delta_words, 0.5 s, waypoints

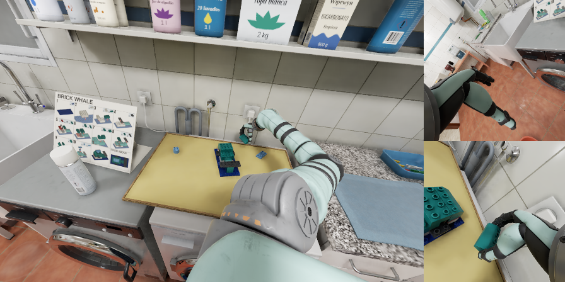R 213 485 662, 0 100 0, -35 0 94, 59, tips 12 5 105, 20 77 105, 5 77 105. L -525 337 -17, 0 100 0, 91 0 -41, 81, tips 13 10 103, 18 -89 104, 3 -90 105. Base. Head -66 36. Camera 1432, 4 61 79, 100 -7 0

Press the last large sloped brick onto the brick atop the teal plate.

R left 51 up 13 near 47 ccw 40 close 14t501512500i499492500m500495500 L down 1 away 1 B500500500
